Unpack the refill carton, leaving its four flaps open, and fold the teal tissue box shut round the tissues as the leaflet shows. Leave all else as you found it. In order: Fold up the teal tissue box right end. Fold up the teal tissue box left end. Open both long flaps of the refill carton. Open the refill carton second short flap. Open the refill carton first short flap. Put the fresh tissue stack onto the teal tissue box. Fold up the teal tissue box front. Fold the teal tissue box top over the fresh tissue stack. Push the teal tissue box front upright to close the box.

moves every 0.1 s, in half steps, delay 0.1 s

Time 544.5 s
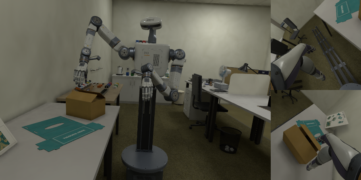C510 R413545548500600500497500400096t515488623i521606624m504606625r487607622l472604602e417435625 L519567541500600500503500600096t515512623i521394624m504394625r487393622l472396602e579572590

hold
L521500480500506500500e532496475
L554500452500514500500e571492456
L579500430500520500500e589492461
L584500425500522500500e590488469
L583498427500522500500e603476462
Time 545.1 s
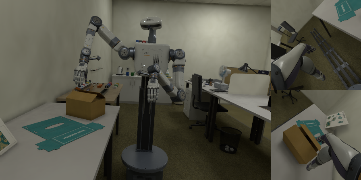C510 R413545548500600500497500400096t515488623i521606624m504606625r487607622l472604602e416435625 L531567530500600500514500599096t515512623i521394624m504394625r487393622l472396602e590570584

L581498428500520500500e602472466
L583500427500520500500e591474479
L583500427500522502500
L583500427500522502500
L583500427498522500500
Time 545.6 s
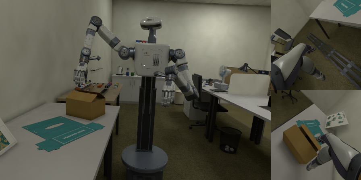C510 R413545548500600500497500400096t515488623i521606624m504606625r487607622l472604602e416435625 L553567511500600501533500594096t515512623i521394624m504394625r487393622l472396602e614564577

L583500427498522500500
L582500425500520500500
L581500428500520500500
L582500425498522500500
L583500427498522500500
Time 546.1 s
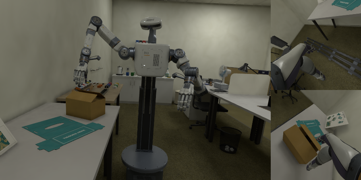C510 R413545548500600500497500400096t515488623i521606624m504606625r487607622l472604602e417435625 L575567492500600500551500586096t515512623i521394624m504394625r487393622l472396602e629555573

L583500427500520500500
L581500428500520500500
L581500428498522500500
L581500428498522500500
L583500427500522500500
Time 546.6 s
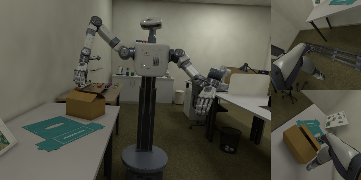C510 R413545548500600500497500400096t515488623i521606624m504606625r487607622l472604602e417435625 L597567472500600500567500574096t515512623i521394624m504394625r487393622l472396602e634544564

L560500447500516500500
L528502476
hold
hold
hold
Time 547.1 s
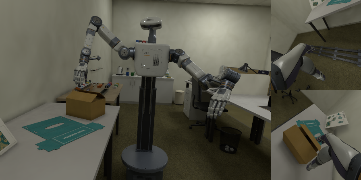C510 R412545548500600500497500400096t515488623i521606624m504606625r487607622l472604602e417435625 L607567463499600500574500568096t515512623i521394624m504394625r487393622l472396602e633536556

B501500498
B504500491
B508500482
B512500474
B516500465
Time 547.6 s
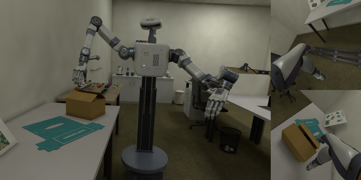C510 R409545551500600500494500400096t515488623i521606624m504606625r487607622l472604602e416435626 L600567459499600500576501565096t515512623i521394624m504394625r487393622l472396602e631536552

B520501457
B524502450
B527503444
B531505437
B533507433
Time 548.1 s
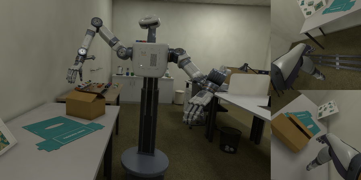C510 R396545563500600500475500403096t515488623i521606624m504606625r487607622l472604602e416435635 L567567437499600500587500550096t515512623i521394624m504394625r487393622l472396602e615536525

B536509428
B538511424
B539514421
B538518420
B538520419
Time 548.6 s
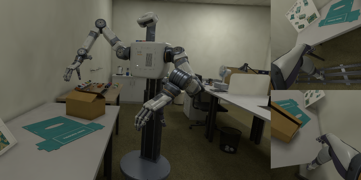C510 R385545583500600500449500414096t515488623i521606624m504606625r487607622l472604602e424435647 L513567414500600501597500523096t515512623i521394624m504394625r487393622l472396602e584536486

B537521420
B535524421
B532526422
B529526425
B525525430
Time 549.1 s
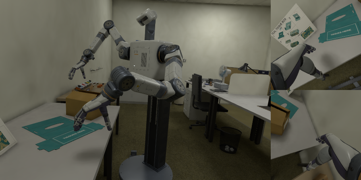C510 R387545606500600500425500433096t515488623i521606624m504606625r487607622l472604602e443435655 L458567406500600501600500493096t515512623i521394624m504394625r487393622l472396602e547536453

B522524435
B519523440
B515521446
B512519453
B509516461
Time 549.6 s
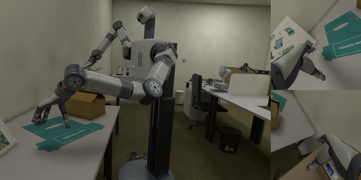C510 R397545623500600500412500452096t515488623i521606624m504606625r487607622l472604602e464435657 L420567412500600501595500470096t515512623i521394624m504394625r487393622l472396602e516536437

B507512469
B505509477
B503506486
B501502495
hold
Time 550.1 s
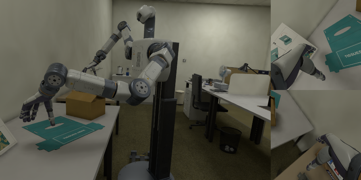C510 R403545629500600500408500461096t515488623i521606624m504606625r487607622l472604602e475435657 L407567417500600501592500461096t515512623i521394624m504394625r487393622l472396602e503536432

hold
hold
hold
hold
hold
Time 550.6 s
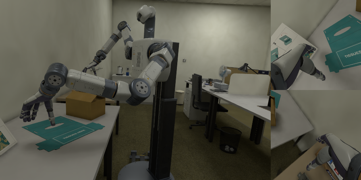C510 R403545629500600500408500461096t515488623i521606624m504606625r487607622l472604602e475435657 L407567417500600501592500461096t515512623i521394624m504394625r487393622l472396602e503536432

hold
hold
Lt517491502i501493497m500497500
Lt548461497i502480490m500484497r499492498l499498499
Lt558431479i504471482m500471491r498479491l496494496
Lt535413459i505470476m500463482r497474486l492488490
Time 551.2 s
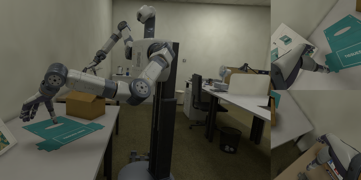C510 R404545629500600500408500461096t515488623i521606624m504606625r487607622l472604602e475435657 L407567417500600501592500461092t551489624i522382618m504382624r487388620l471394602e503536432

Lt497423456m500472481r496474481l491486488
Lt481453472l492487487
Lt483482490i501496496m501494494r499494495l496495495
Lt491494498i499506505m501501501r500501501l498498497
Lt499500500i498528513m500520513r501512509l500502502
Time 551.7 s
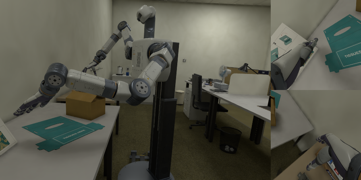C510 R404545629500600500408500461096t515488623i521606624m504606625r487607622l472604602e475435657 L407567417500600501592500461031t561399576i527359600m504348603r483358601l461379588e503536432

Lt503503502i497549509m500546516r502533514l503517510
Lt502504503i498548496m500554506r503550506l506538510
Lt504504502m500542494r503546495l506545500
Lm500521493r501526492l504529494
Lt502502501i500503499m500509496
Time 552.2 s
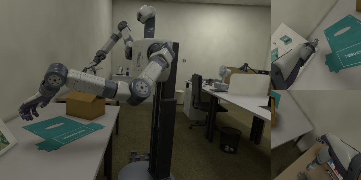C510 R404545629500600500408500461096t515488623i521606624m504606625r487607622l472604602e475435657 L407567417500600501592500461000t563403578i523418606m504411613r487416609l467424596e503536432

Lr500503498l501504497
hold
Rt518509502i501507497m500503500r500501500 Ll500502498
Rt548539497i502520490m500516497r499508497l499502499
Rt558569479i504529482m500529491r498521491l496506496
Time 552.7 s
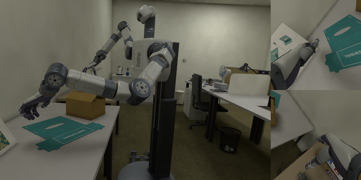C510 R404545629500600500408500461096t527493625i522609623m504609625r487608621l472604602e475435657 L407567417500600501592500461000t564404579i523420605m505416611r487421606l468431591e503536432

Rt535587459i505530476m500537482r497525486l492512490
Rt497577456m501528481r496525482l491514488
Rt480547472r497516487l492513487
Rt483518491i500503496r499506495l496505495
Rt491506498i499494505m500498502r500499500l498502497
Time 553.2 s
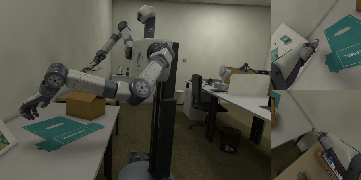C510 R404545629500600500408500461031t564599576i526640601m505651604r483642601l461621588e475435657 L407567417500600501592500461000t564404579i523420605m505416611r487421606l468432591e503536432

Rt498500500i498472512m500480513r501488508l500499501
Rt502497502i498453507m500455515r502467513l503483510
Ri498452494m500446504r503450507l506462510
Rt505496502m500458494r503455496l506455500
Rr501475493l504471494
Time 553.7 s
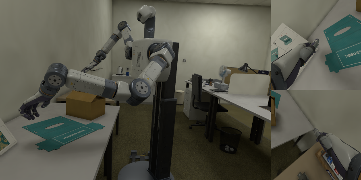C510 R404545629500600500408500461000t562598578i523586608m505598616r486596614l466590600e475435657 L407567417500600501592500461000t564404579i523420605m505416611r487421606l468432591e503536432

Rt502498502m500492497
Rr500496498l501495497
Ri500499500
hold
R496500498496504502500
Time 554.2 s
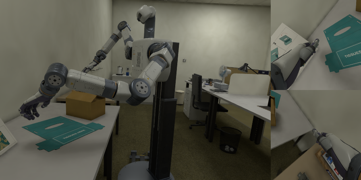C510 R404545629500600500408500461000t564596580i523581605m505584611r487578606l469569591e475435657 L407567417500600501592500461000t564404579i523420605m505416611r487421606l468432591e503536432

R492502495492508503500
R487504493488512505500
R483504491484516505500
R481504487480520506500
R477506484478522506500
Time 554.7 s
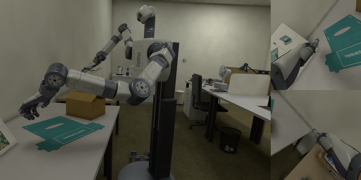C510 R400546627496599490405493471000t564596580i523580605m505584611r487578606l469568591e476439661 L407567417500600501592500461000t564404579i523420605m505416611r487421606l468432591e503536432

R474508480474526506500
R472508474470528506500
R469510466468530502500e501574542
R467512458466530501500e493582539
R466514450464530499500e487588535
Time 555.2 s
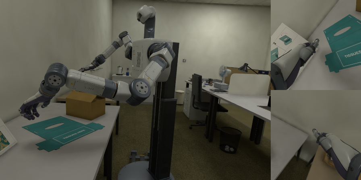C510 R393548619487594467401486498000t564596580i523580605m505584611r487578606l469568591e476454671 L407567417500600501592500461000t564404579i523420605m505416611r487421606l468432591e503536432

R467514440461530495500e478594528
R468512428461528491500e467596519
R469510412461526487500e457598509
R474506400463522483500e446596496
R481502387464518481500e435592487
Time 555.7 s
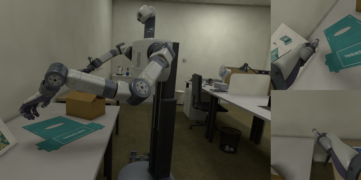C510 R384551599482578440404499527000t564596580i523580605m505584611r487578606l469568591e469478677 L407567417500600501592500461000t564404579i523420605m505416611r487421606l468432591e503536432

R488496375466512477500
R497488364470506474500e419574460
R511480355476502474500e411562445
R522468348482496473500e404542431
R537462351488490473500e405528419
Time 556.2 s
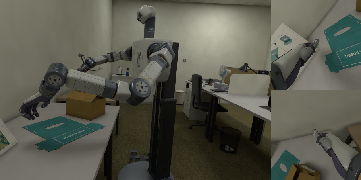C510 R384547563493562422409528531000t564596580i523580605m505584611r487578606l469568591e449500668 L407567417500600500592500461000t564404579i523420605m505416611r487421606l468432591e503536432

R551454354494486474500e407512411
R566452362502484478500e410494403
R577450376511482481500e416474396
R584450391517480487500e425458391
R587454409521478490500e439448392
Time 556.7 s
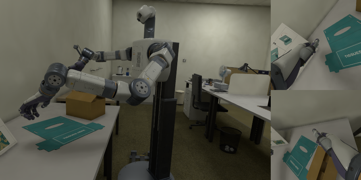C510 R401535527517562424414547520000t564596580i523580605m505584611r487578606l469568591e425501644 L407567417500600500592500461000t564404579i523420605m505416611r487421606l468432591e503536432

R590456425526478494500e452434393 Le500498502
R590460443530480500500e464420394
R585468461533484505500e478418397
R578472474535486509500e489418405
R571476486537486511500e501416408
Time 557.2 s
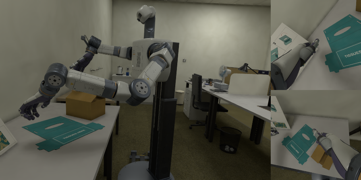C510 R425525512528580446411543517000t564596580i523580605m505584611r487578606l469568591e413483616 L407567417500600501592500461000t564404579i523420605m505416611r487421606l468432591e502537432

R562478497537490513500e511416413
R552480504535492515500e518422422
R543482509533494517500e525428430
R535484513532496520500e529434438
R529484516528498520500e530442446
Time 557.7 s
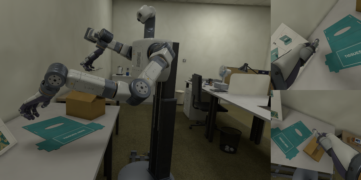C510 R439520513518596477405523521000t564596580i523580605m505584611r487578606l469568591e416461593 L407567417500600501592500461000t564404579i523420605m505416611r487421606l468432591e502536432

R523486516523498518500e530450453
R519488515521500514500e529458462
R513490513517500513500e526466468
R509492509513500511500e520474474
R507494508511500509500e515482483
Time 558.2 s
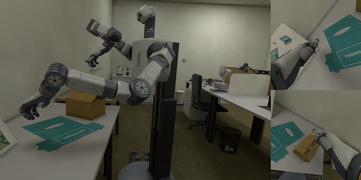C510 R444517518503600496403504523000t564596580i523580605m505584611r487578606l469568591e424449582 L407567417500600501592500461000t564404579i523420605m505416611r487421606l468432591e502536432

R504496506e511490489
hold
hold
R500500500500500500500
R500500500
R502502498 L500502500
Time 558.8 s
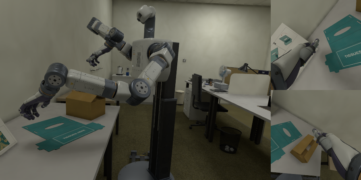C510 R444516519500600500403500524000t564596580i523580605m505584611r487578606l469568591e426446579 L407567417500600501592500461000t564404579i523420605m505416611r487421606l468432591e502536432

R510524477e517488467 L500520500
R522552448e528494428 L498542502
R531566429 L496556502
R530570427502500500500e505562405 L496558500500502500500
R529570430e491598410 L494558500
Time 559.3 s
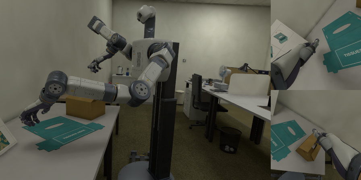C510 R449527508500600500403500524000t564596580i523580605m505584611r487578606l469568591e430447567 L407575417500600501592500461000t564404579i523420605m505416611r487421606l468432591e503539434

R529572432e489624417 L494558502
R529570434e496628428 L494556504
R529572436e507626437 L496554502498502500500
R522574450e511616455 L498536500
R515578467e508610473 L500516502e498504502
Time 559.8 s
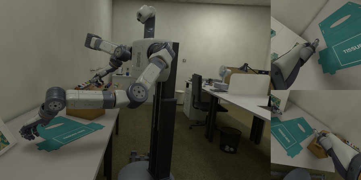C510 R457546490500600501403500524000t564596580i523580605m505584611r487578606l469568591e430476546 L406590418500600500592500460000t564404579i523420605m505416611r487421606l468432591e501542437

R503578488e503604492
R496582502e497598508
R493586509e497600518
R491586511e502598522
R491584509e506592526
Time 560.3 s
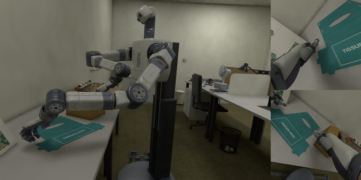C510 R457568489500600501403500524000t564596580i523580605m505584611r487578606l469568591e430504544 L406591418500600500592500460000t564404579i523420605m505416611r487421606l468432591e501542438

R491586511e510592529
R491586511e516588531
R493582511e520582531
R495556508e514554523 L500500500
hold
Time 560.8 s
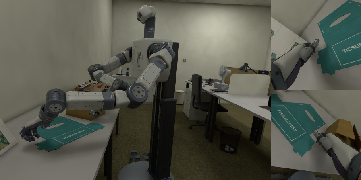C510 R455590491500600501403500524000t564596580i523580605m505584611r487578606l469568591e434528552 L406591418500600500592500460000t564404579i523420605m505416611r487421606l468432591e501542438

R500502500
hold
R500502500 L500502500
R496522500e509524509 L498524502
R492548501e521550518 L494550506
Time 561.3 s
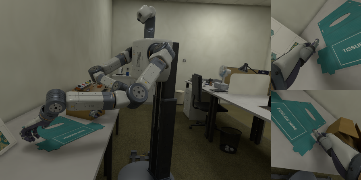C510 R455592491500600500403500523000t564596580i523580605m505584611r487578606l469568591e435531553 L406591418500600500592500460000t564404579i523420605m505416611r487421606l468432591e501542438

R492554501e524550520 L494554506
R496538500e519534513 L496538504
R500520500 L500520500
Lm500497502
Rm500501504
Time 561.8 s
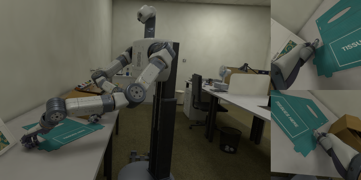C510 R453600492499600501403499524000t564596580i523580605m505584608r487578606l469568591e439540556 L405599419499600500592501460000t564404579i523420605m504417609r487421606l468432591e498543441

hold
Rm500501505 Lm501497504
R500508496m500502506 L504508502
R497500492e504510504 L506500506m501496505
R495500488m500502506e508514505 L509500511
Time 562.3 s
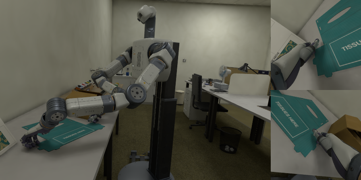C510 R453599491498600501403498524000t564596580i523580605m504583610r487578606l469568591e439540556 L405599419499600500592501460000t564404579i523420605m505417610r487421606l468432591e499543440

R491504485e508512503 L511502513m500497503
R493506489m501503504
Rm501504503 L504506504m500499501
Rm502505503 Lm501500500
Rm502506503
Lm501501500
R502506496m502506502 L510506499500498498500m502502499
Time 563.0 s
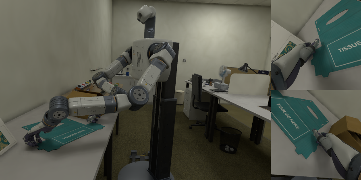C510 R452599490499600501403499524000t564596580i523580605m504582612r487578606l469568591e441542556 L406598421499600500592501460000t564404579i523420605m504413612r487421606l468432591e502545440

R504504496m503507502e506512506 L524506496500494498500
R510504497e511518507 L539506491502492498500m502503499
R514504497e513516507 L551504490502490498500
R518502497498496498500e510512503 L565504489502486498500m502504499
R520502496498494498500 L575504486500482498500
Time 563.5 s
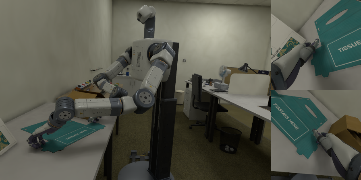C510 R454599490499600501403499525000t564596580i523580605m505587611r487578606l469568591e443544557 L413599418499600500594500467000t564404579i523420605m504414611r487421606l468432591e510548438

R522504494m503501502 L589504483500478498500m503504499
R521504490500494498500m503499502 L599504480502476500500
R521504486 L605504480502474500500m502503500
R519504482498492498500m503497501e515508493 L603502480502472498500m502503500
R513504481498484498500m503496501e512512501 L595502481502472498500
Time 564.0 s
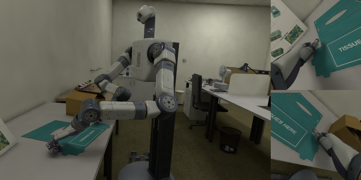C510 R459598489499600501403499522000t564596580i523580605m505588612r487578606l469568591e445546555 L436599412499600499599501489000t564404579i523420605m505416611r487421606l468432591e537552434

R505504482498474496500e505512510 L585502481502472498500
R494504478498472496500m502496501e499510514 L563502483502476498500
R482504477500476498500e493500511 L541502485500480500500
R474504478500482498500m502499501 L517504487500486500500m502501500
R470502480498486498500 L499504490502492498500
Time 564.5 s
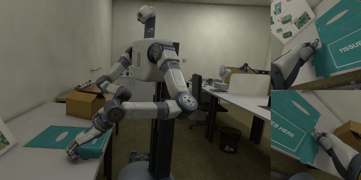C510 R459599486499600501400499506000t564596580i523580605m505582611r487578606l469568591e446548557 L455599406499600500599501514000t564404579i523420605m505417611r487421606l468432591e556551435

R479502488m502502501 L494502494
R490502497m502503501 L496502496m501501500
R498500506m502504501 L499500492m501500500
R499496512500496498500m501505502 L499496488
R497488516510490499500 L496476502500504498500m500499500
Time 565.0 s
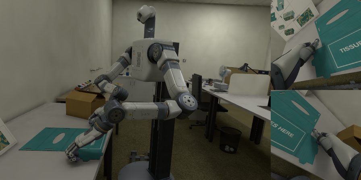C510 R455599484499600500400499500000t564596580i523580605m507582611r487578606l469568591e444547559 L455599403500600500598500517000t564404579i523420605m506418611r487421606l468432591e555550435

R491480519522482502500m499502500 L490452525500510494500m499499500
R489476519530476504500m498499499 L483456537499518488500m498499500
R489474519533474505500 L477476540499526482500
R490476521533474505500 L473492538498532480500
R489478519530476504500e481466485 L473494538500534478500
